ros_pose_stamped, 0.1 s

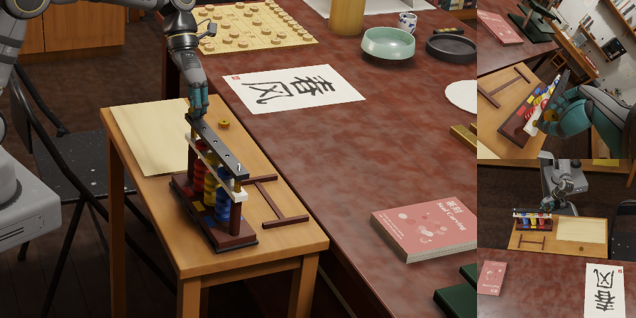R 440 -179 188, 0 0 -100, -37 -93 0, 23, tips 15 22 104, 20 58 105, 5 58 105. Base. Camera -472 -1236 944, 60 60 -53, 74 -67 6
pose: {position: {x: 0.4397, y: -0.1788, z: 0.1880}, orientation: {x: -0.982, y: 0.190, z: 0.000, w: 0.001}}
gripper: {position: 0.0228}
thumb: {thumb_x: 0.0152, thumb_y: 0.0224, thumb_z: 0.1044}
index: {index_x: 0.0200, index_y: 0.0576, index_z: 0.1053}
middle: {middle_x: 0.0048, middle_y: 0.0578, middle_z: 0.1055}
base: {forward: 0.0000, left: 0.0000, turn_left: 0.000}

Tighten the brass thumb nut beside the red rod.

pose: {position: {x: 0.4389, y: -0.1793, z: 0.1898}, orientation: {x: -0.996, y: -0.084, z: 0.000, w: 0.001}}
gripper: {position: 0.0261}
thumb: {thumb_x: 0.0136, thumb_y: 0.0209, thumb_z: 0.1044}
index: {index_x: 0.0200, index_y: 0.0596, index_z: 0.1053}
middle: {middle_x: 0.0049, middle_y: 0.0593, middle_z: 0.1054}
base: {forward: 0.0001, left: 0.0002, turn_left: 0.000}
